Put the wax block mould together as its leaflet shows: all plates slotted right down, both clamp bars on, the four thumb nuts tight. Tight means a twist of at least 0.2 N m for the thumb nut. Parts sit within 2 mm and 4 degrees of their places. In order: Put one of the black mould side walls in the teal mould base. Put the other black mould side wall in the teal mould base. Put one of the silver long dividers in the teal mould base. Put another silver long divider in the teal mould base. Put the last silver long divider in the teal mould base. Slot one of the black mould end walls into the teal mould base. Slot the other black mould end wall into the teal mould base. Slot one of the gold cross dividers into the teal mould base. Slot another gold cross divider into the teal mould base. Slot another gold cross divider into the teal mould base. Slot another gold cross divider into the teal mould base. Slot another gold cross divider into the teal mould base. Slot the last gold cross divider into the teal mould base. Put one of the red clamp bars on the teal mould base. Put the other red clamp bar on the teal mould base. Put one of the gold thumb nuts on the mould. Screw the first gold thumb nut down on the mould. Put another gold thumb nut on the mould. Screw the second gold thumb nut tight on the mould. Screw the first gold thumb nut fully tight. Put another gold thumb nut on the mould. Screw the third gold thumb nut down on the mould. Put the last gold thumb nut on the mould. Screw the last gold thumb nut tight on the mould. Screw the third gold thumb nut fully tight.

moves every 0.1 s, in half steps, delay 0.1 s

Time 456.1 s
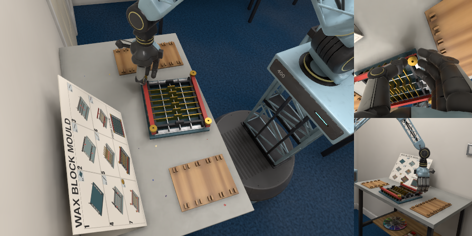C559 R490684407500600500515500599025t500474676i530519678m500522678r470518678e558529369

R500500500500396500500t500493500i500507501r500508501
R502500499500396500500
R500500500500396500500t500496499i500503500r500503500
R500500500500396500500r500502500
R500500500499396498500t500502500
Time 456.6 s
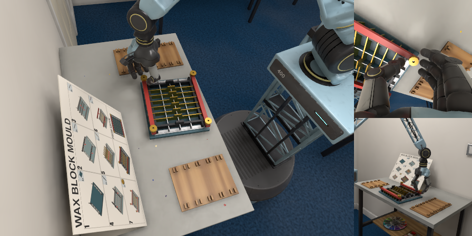C559 R489684407499600501427499568037t500467676i530527678m500528678r470527678e559525382

R500500500499398498500
R499500498498398501500
R500500500498398501500t500502500
R500498500500398500500
R500498500500396500500
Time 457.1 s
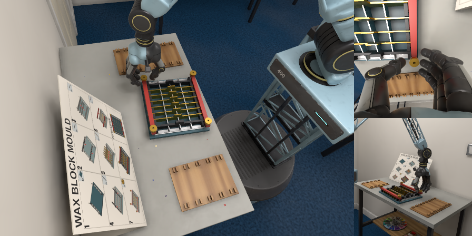C559 R489684407500600500402500478035t500470676i530527678m500528678r470527678e560523396

R502500499499396498500
R501500502499398498500
R499500498500398500500
R499500498498398501500
R502500499498398501500
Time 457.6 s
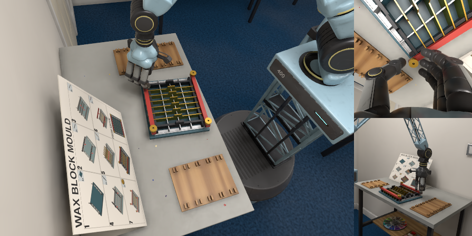C559 R489684407500600501463501407035t500470676i530527678m500528678r470527678e561524409

R501500502500398500500
R502500499500402500500
R500500500500436500500
R501500502500476500500
R499500498m500499500
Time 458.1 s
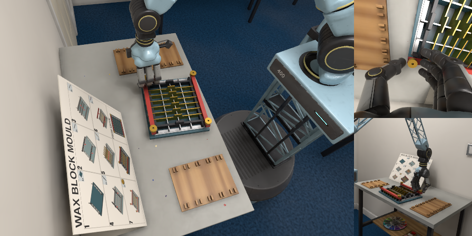C559 R490684407500600501538501407035t500470676i530527678m500528678r470527678e562525422

hold
Rt500501500i500499500m500498500r500498500
R496502499t500505500i500496500m500495500r500495500
R491502499m500494500r500495500
R491502499t500505500i500496500m500495500r500495500
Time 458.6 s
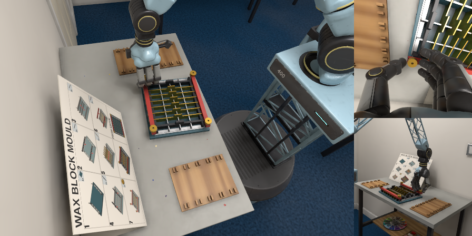C559 R489684407500600500538501407030t500472676i530525678m500525678r470525678e562526422

Rt500505500i500496500m500496500r500496500
Rt500501500i500499500m500499500r500499500
R500502500500500500500t500506498i500498499m500497499r500498499
Rt500511496i500496499m500494498r500495498
R500502500500504500500t500512495i500495498m500493498
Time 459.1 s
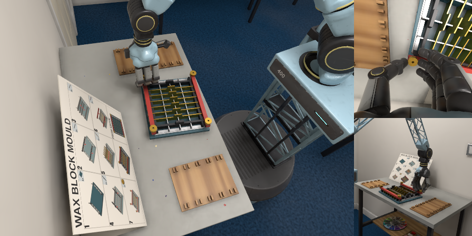C559 R488684407500600500538500407023t500476676i530521677m500522678r470520678e562526422

R499502498500538500500t500513496i500495499m500492498r500495499
R499502498500578500500t500512496
R499502496500600500500
R501502496502604499500t500509497
R501502496502604499500
